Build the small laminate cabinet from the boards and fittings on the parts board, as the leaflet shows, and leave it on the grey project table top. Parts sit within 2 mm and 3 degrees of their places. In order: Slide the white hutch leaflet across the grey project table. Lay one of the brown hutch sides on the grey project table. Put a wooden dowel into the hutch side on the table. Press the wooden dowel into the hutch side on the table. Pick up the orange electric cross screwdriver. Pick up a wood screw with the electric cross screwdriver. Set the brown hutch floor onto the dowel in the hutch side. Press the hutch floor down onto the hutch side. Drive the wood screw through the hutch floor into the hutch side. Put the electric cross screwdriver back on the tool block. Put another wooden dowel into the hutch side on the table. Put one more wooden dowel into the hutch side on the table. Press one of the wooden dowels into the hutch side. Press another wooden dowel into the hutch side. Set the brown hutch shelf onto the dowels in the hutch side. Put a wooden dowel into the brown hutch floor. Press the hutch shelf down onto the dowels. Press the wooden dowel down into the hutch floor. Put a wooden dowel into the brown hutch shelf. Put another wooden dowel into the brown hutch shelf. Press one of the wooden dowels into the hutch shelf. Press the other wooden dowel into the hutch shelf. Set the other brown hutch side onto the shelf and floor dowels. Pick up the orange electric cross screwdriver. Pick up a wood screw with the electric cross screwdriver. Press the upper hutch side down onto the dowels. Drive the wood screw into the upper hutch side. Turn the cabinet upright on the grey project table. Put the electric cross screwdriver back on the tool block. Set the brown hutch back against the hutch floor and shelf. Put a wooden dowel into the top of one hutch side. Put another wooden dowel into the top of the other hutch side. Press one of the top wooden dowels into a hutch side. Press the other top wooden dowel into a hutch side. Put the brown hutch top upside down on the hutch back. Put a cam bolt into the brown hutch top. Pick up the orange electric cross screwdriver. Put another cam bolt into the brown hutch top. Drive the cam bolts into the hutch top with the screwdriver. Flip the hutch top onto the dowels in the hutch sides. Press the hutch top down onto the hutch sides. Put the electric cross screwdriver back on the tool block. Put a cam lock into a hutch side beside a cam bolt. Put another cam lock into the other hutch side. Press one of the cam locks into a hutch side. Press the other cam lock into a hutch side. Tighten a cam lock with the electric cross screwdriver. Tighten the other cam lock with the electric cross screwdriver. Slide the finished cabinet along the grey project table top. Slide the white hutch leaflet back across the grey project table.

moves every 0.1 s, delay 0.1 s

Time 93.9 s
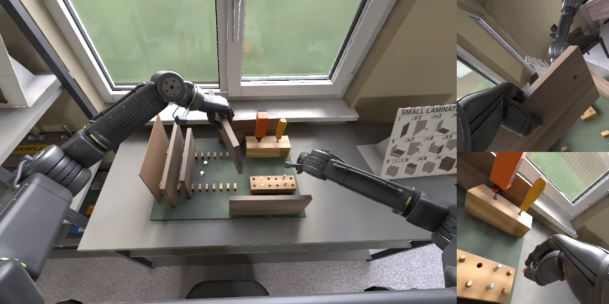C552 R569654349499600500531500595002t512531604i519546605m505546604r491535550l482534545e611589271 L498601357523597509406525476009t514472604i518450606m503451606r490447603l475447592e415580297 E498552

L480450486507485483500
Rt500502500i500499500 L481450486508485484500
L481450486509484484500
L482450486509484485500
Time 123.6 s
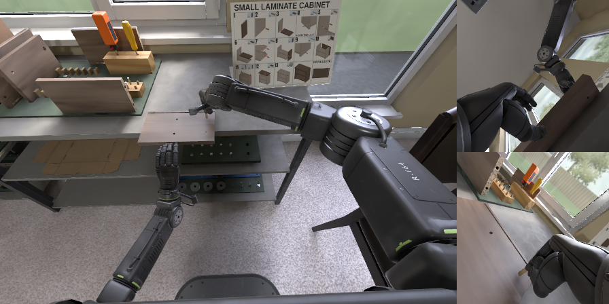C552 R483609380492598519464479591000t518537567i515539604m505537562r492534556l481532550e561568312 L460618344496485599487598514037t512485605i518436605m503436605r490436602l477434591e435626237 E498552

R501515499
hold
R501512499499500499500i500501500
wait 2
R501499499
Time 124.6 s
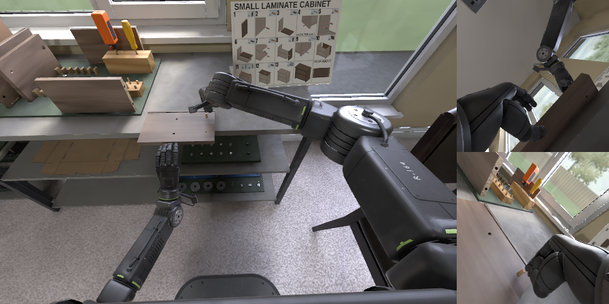C552 R483606379493598519464480591000t518537568i515538604m505537562r492534556l481532550e561567312 L460618344496485599487598514037t512485605i518436605m503436605r490436602l477434591e435626236 E498552

R500489499
Ri499502501
hold
R501499499i500501501
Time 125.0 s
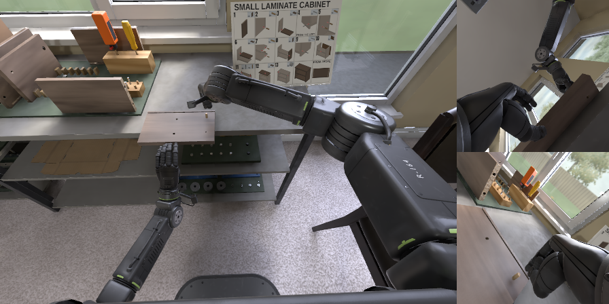C552 R483603379493598519464480591000t518537568i515538604m505537562r492534556l481532550e561566312 L460618344496485599487598514037t512485605i518436605m503436605r490436602l477434591e435626237 E498552

Ri500501501
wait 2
Rt500501502i499504501
Rt499499515i499516504m500501510r500499504l500500501
Rt497484532i498533504m499512529r499501521l501498512
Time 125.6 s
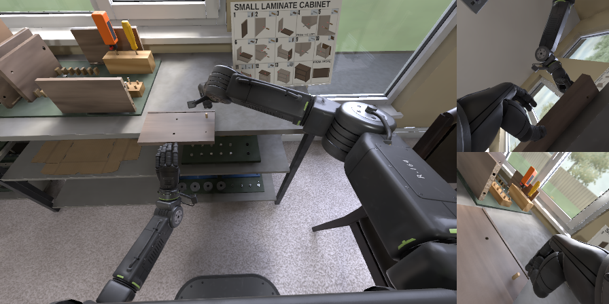C552 R483603379493598519464480591000t518537568i515539604m505537562r492534556l481532550e561566312 L460618344496485599487598514037t512485605i518436605m503436605r490436602l477434591e435626237 E498552

Rt496464534i501542500m498531539r498523542l499509533
Rt496456520i504534497m499548530r498546540l496537538
Rt498468504i502520496m500540513r499553522l494553522
Rt499484497i503508497m500524501r500531505l496544502
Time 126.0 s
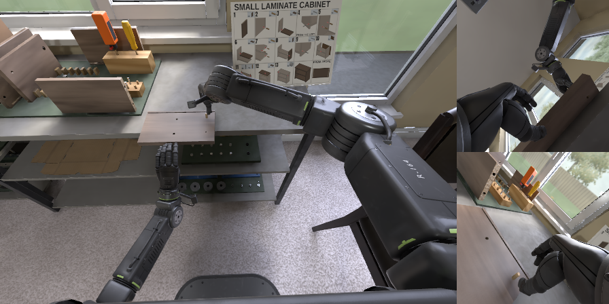C552 R483603379493598519464480591055t513505606i515581607m503566604r490554598l480542584e561566312 L460618344496485599487598514037t512485605i518436605m503436605r490436602l477434591e435626237 E498552

Ri501503499m500509499r500515498l499521495
Rr500506499
Rt500499500l501502499
Rl500502499
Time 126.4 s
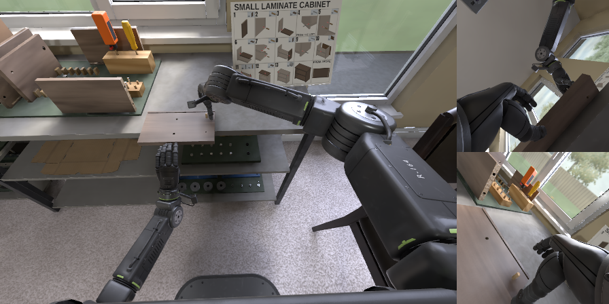C552 R483603379493598519464480591081t512490603i517589604m503589605r490588602l476585587e561566312 L460618344496485599487598514037t512485605i518436605m503436605r490436602l477434591e435626237 E498552

hold
hold
R500500496505496496500t500505501i500492501m500495500r500495500l500498502 L501487484
R499500493510492491500 L501475468
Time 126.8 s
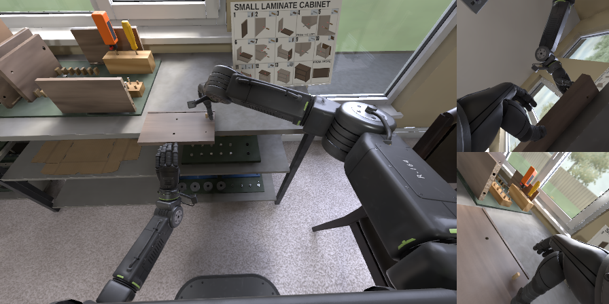C552 R483603379493598519463480591081t512490603i517588604m503589605r490590602l476587586e561566312 L460618344496485599487598514037t512485605i518436605m503436605r490436602l477434591e435626237 E498552

R499499490513488488500t500505501m500495500 L502465455
R500499489514488487500t500505500m500495500r500496500l500497502e507495500 L502462450
R500500490514488487500t500506501i500498500m500499500r500496500e507494500 L502461450
R500501490515488487500t500502500i501500500m500498500r500499500 L502462450
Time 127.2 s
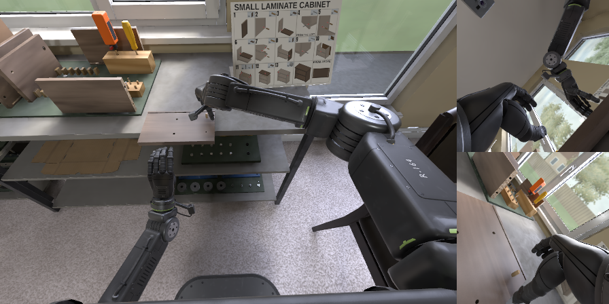C552 R483603377502595532450473582072t513497604i517581605m504582605r490583603l477582589e563565312 L461607330496486599487598513037t512485605i518436605m503436605r490436602l477434591e433625224 E498552

R499501490515487487500r500499500 L501461450
R500501489515487487500i500501500m500498500 L502463453
R500500490514488487500 L501473466
R500500490514488487500
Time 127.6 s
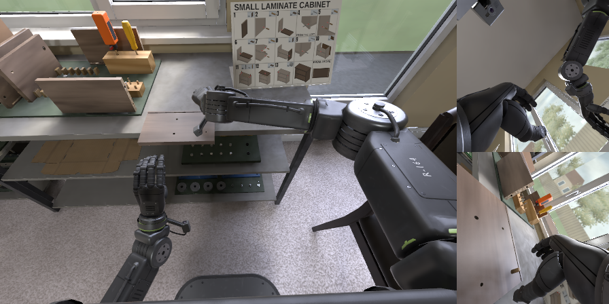C552 R484603375510586549434469568070t513498605i518581605m504581605r490582602l476582589e565564312 L461595315496486599487598513037t512485605i518436605m503436605r490436602l477434591e431620207 E498552

R500501490514488487500
R500501490515488487500 L500498498
R500501490515488487500
R501501490515488486500
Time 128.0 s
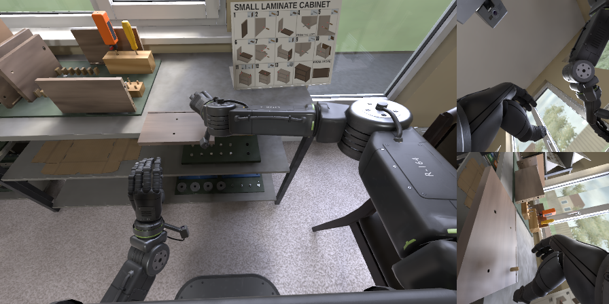C552 R484603372515575565421469553070t513498604i518581605m504581605r490582602l476582589e567563312 L461593312496486599487598514037t512485605i518436605m503436605r490436602l477434591e430618203 E498552

R500501490514488486500
R501502490514487486500e505494500
R501501490514487487500
R501501490514488487500
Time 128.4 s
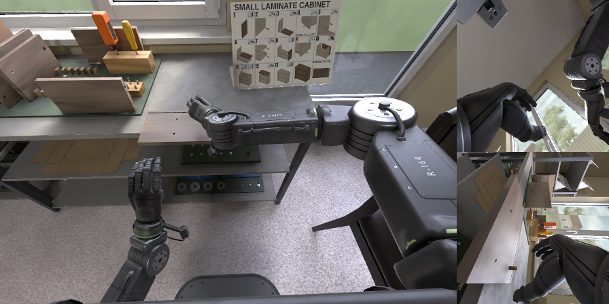C552 R484603369515560578410475536070t513498604i518581605m504581605r490582602l476582589e569563312 L461593312496485599487598514037t512485605i518436605m503436605r490436602l477434591e430618203 E498552

R501501491514488487500
R501502491514488487500
R501502491515488487500
R501501491515488487500
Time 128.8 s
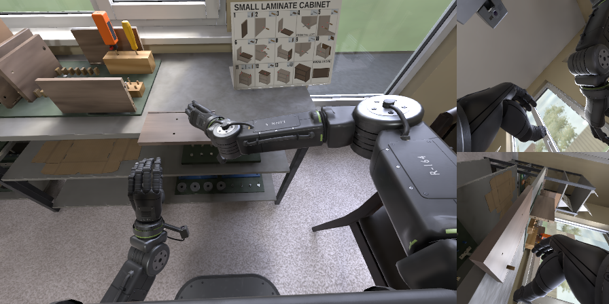C552 R484603367511545589403485520070t513498604i518581605m504581605r490582602l476582589e571561312 L461593312496485599487598514037t512485605i518436605m503436605r490436602l477434591e430618203 E498552

R502501492513489488500
R502501493511490490500
R501500494508493492500
R501500496506495495500e502496500
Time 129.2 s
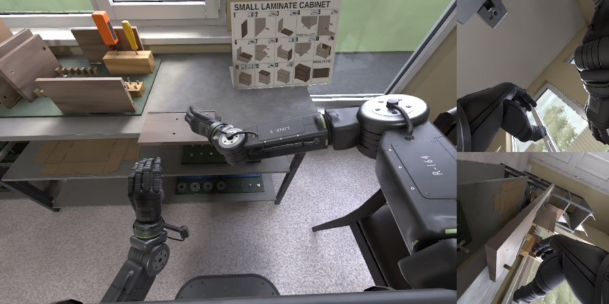C552 R484603365505530595400496506070t513498604i518581605m504581605r490582602l476582589e573561311 L461593312496485599487598514037t512485605i518436605m503436605r490436602l477434591e430618203 E498552

R500500498504497497500
hold
R500500499
hold
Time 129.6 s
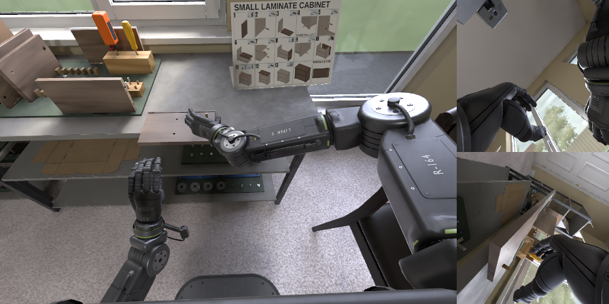C552 R484603364502525597400500502070t513498604i518581605m504581605r490582602l476582589e574560311 L461593312496485599487598514037t512485605i518436605m503436605r490436602l477434591e430618203 E498552

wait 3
L501500499
hold
hold
R501497499 L501497499
R500492499e500492500 L501492499e498494501
R500484499e500484500 L501485499e498486501
R500476499e500476500 L500476499e498478501
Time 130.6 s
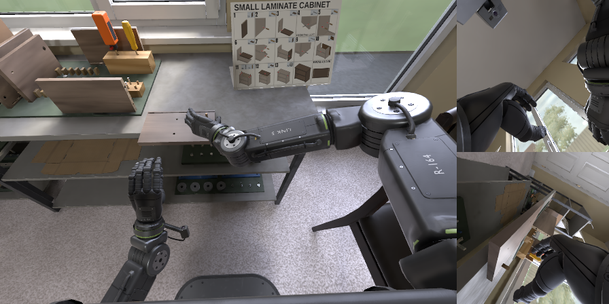C552 R484603364502525597400500502070t513498604i518581605m504581605r490582602l476582589e574560311 L461593312496485599487598514037t512485605i518436605m503436605r490436602l477434591e430618203 E498552

R500469499e501471500 L500469499e500474500
R501467499e501470500 L500467499e500473500
R501469499e500471500 L500469499e500473500
R500472499e500473500 L500472499e500473501
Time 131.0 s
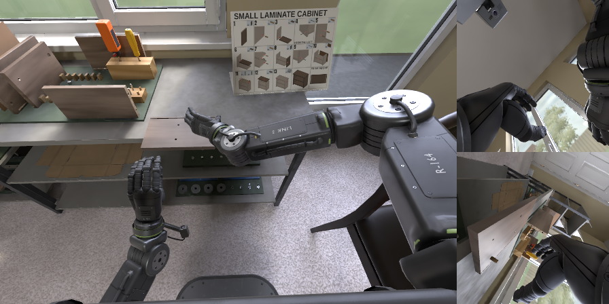C552 R484602364502525597400500502070t513498604i518581605m504581605r490582602l476582589e574559311 L461591312496485599487598514037t512485605i518436605m503436605r490436602l477434591e430618203 E498552

R500472499e500473500 L500472499e500473501
R500473499e500473500 L500473499e500473501
R500473499e500473500 L500473499e500473501
R500473499e500473500 L501473499e500473501
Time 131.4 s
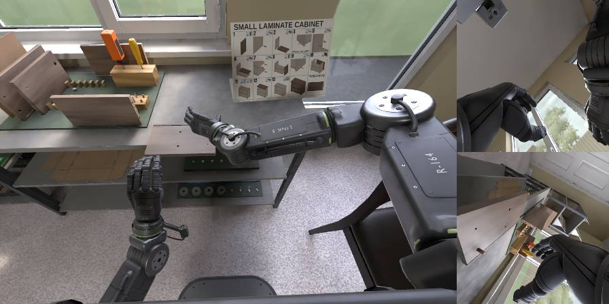C552 R484601364502525597400500502070t513498604i518581605m504581605r490582602l476582589e574559311 L461591312496485599487598514037t512485605i518436605m503436605r490436602l477434591e430618203 E498552

R500472499e500473500 L501472499e500473501
R500474499e500475500 L501475499e500473501
R501480499e499479500 L500481499e500475501
Re499488500 Le500484501
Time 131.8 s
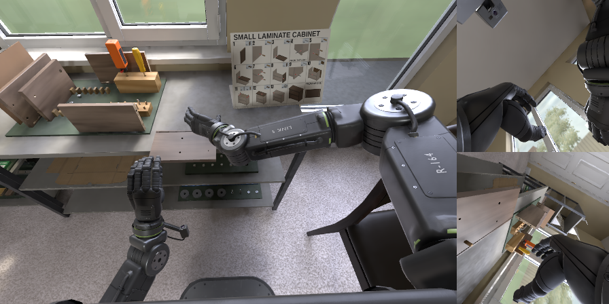C552 R484602364502525597400500502070t513498604i518581605m504581605r490582602l476582589e574559311 L461591312496485599487598514037t512485605i518436605m503436605r490436602l477434591e430618203 E498552

hold
R500499499
hold
hold
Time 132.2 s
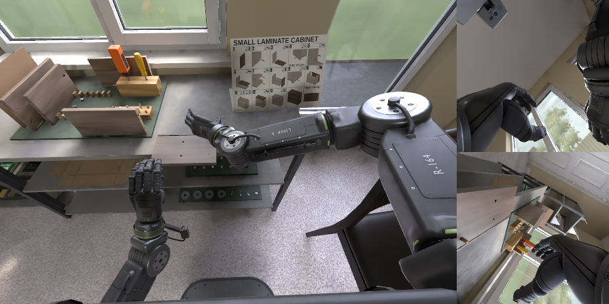C552 R484603364502525597400500502070t513498604i518581605m504581605r490582602l476582589e574560311 L461593312496485599487598514037t512485605i518436605m503436605r490436602l477434591e429618203 E498552

hold
B504504500
B510510500
B517517500
B523523500
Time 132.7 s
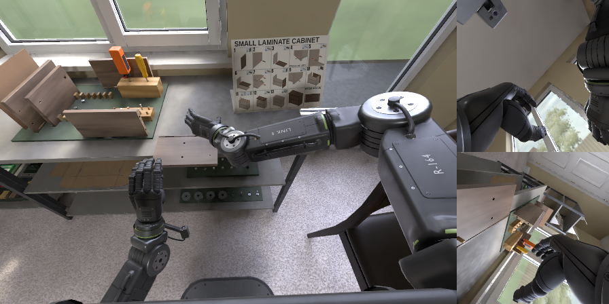C552 R483603364502525597400500502070t513498604i518581605m504581605r490582602l476582589e573560312 L461593312496485599486598514037t512485605i518436605m503436605r490436602l477434591e429619204 E498552

B529530500
B534535500
B539540500
B544544500
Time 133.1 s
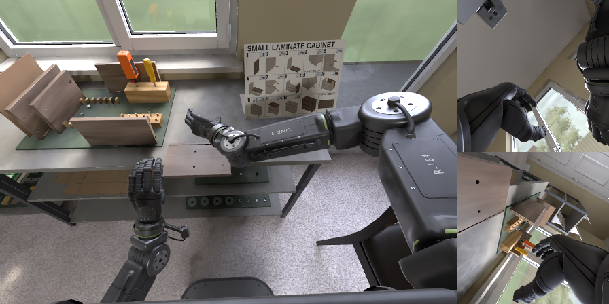C552 R484603364502525597400500502070t513498604i518581605m504581605r490582602l476582589e575560310 L461593312496485599487598514037t512485605i518436605m503436605r490436602l477434591e431618202 E498552

B547547500
B549549500
B550551500
B551552499
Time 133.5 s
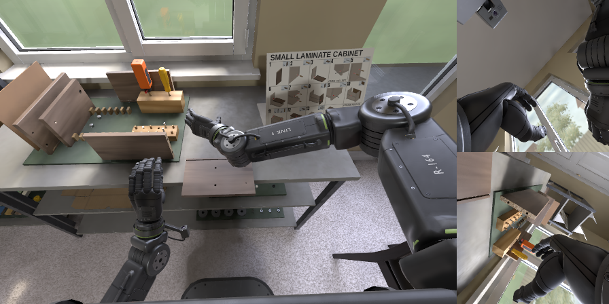C552 R484603364502526597400500502070t513498604i518581605m504581605r490582602l476582589e576560309 L461593312496485599487598514037t512485605i518436605m503436605r490436602l477434591e432618201 E498552

B550551499
B549550500
L501499499 B546547500
B543544500
